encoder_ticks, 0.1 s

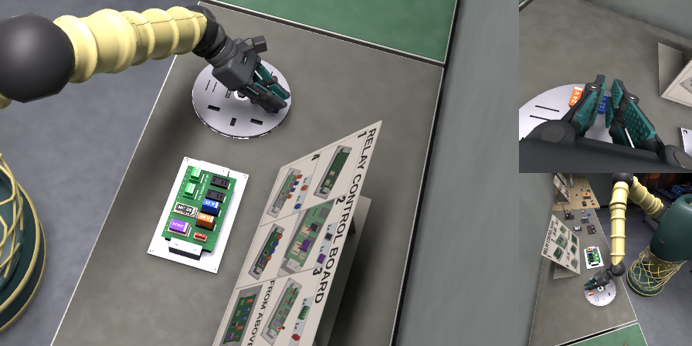R joints 124 4 42 97 67 56 117, 883 44 50, 73 -19 -66, -25 -97 0, 12. Torso joints 532. Camera 765 -838 1296, 6 49 -87, 100 2 8
3462,2096,2525,3157,2814,2686,3385,12,532

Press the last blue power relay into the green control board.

3468,2098,2528,3158,2819,2686,3379,0,532
